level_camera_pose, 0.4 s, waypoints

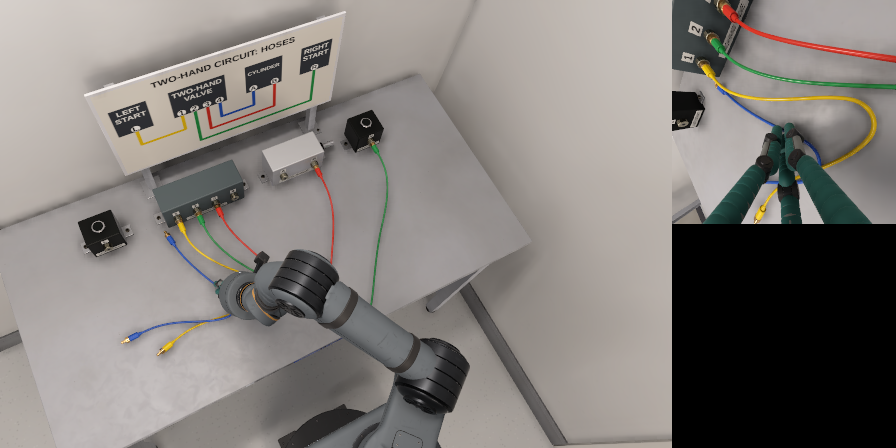R -135 1306 379, -41 85 34, 88 26 41, 6. Camera 1326, 10 91 39, 99 -11 0
R466826345459585534588526541006

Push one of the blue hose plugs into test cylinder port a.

R460826335456585529582525551000
